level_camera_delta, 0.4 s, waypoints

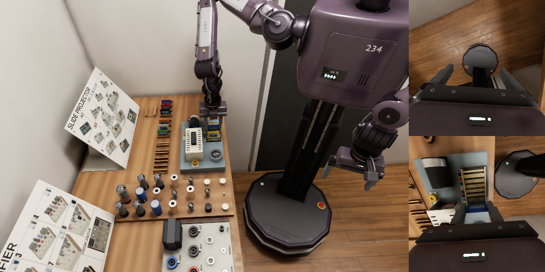R 7 754 775, 0 100 0, 100 0 4, 49. L 411 667 424, 0 100 0, -93 0 37, 110. Base. Camera 864, -3 73 69, 100 4 0

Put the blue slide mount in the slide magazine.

R498505499500499500489 L500500500 B500500500
